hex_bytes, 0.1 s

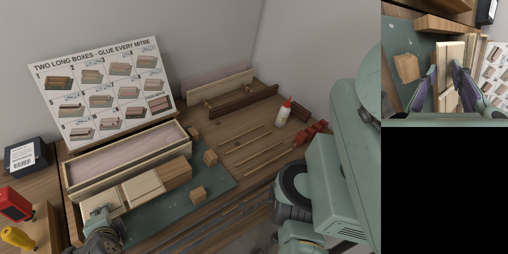R -244 593 234, -35 70 63, -35 -72 60, 34. Base. Camera 693, -1 71 70, 100 1 0

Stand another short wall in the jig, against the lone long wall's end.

800800800800800800B79800800800
